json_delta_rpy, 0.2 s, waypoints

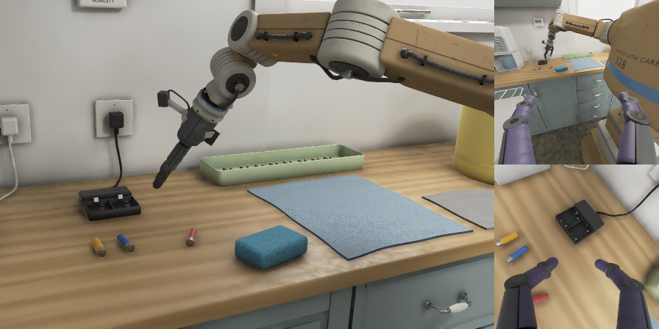R 424 -760 97, 34 -44 -83, -63 -76 14, 58, tips 0 -37 146, 0 37 147. L 313 101 218, -22 -95 -23, -97 23 -1, 126, tips 0 75 146, 0 -74 147. Camera 739 160 411, -44 -85 -29, -89 45 4

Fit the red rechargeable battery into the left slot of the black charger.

{"right": {"position": {"x": 11.5, "y": -49.5, "z": -3.7}, "rotation": {"roll": -8.2, "pitch": -4.5, "yaw": -5.5}, "thumb": {"thumb_x": 0.0, "thumb_y": -0.1, "thumb_z": 0.0}, "index": {"index_x": 0.0, "index_y": 0.1, "index_z": -0.1}}, "left": {"position": {"x": -0.1, "y": -0.1, "z": 0.1}, "rotation": {"roll": 0.0, "pitch": -0.1, "yaw": 0.0}}}
